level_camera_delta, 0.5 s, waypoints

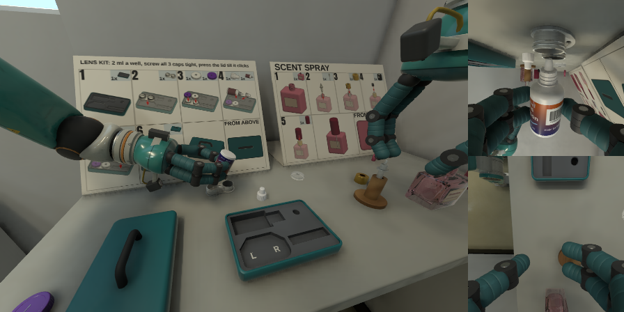R 228 86 181, 0 100 -1, -30 1 95, 32, tips 0 -25 145, 12 24 147, -12 24 147. L -28 151 272, 96 27 11, -11 0 99, 26, tips 0 22 145, 12 -21 146, -12 -21 146. Base. Head -14 26. Camera 216, 0 44 90, 100 0 0

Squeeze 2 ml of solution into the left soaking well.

R500500500500500500501t500499500i500500500m500500500 L500500500500500500486t500487496i500511496m500511497 E500499
